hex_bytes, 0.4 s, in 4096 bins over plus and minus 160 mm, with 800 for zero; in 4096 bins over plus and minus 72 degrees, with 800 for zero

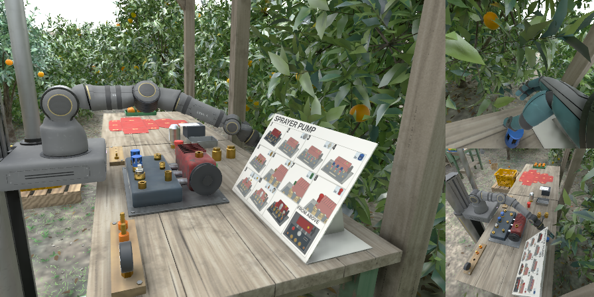R 209 329 1076, 39 84 38, 87 -20 -44, 48, tips 13 9 105, 20 69 105, 6 70 105. Base. Camera 412, 1 27 96, 100 -3 0

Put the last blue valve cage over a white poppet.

6756FE7DB7E4830908674800800800800800800800800800800800800
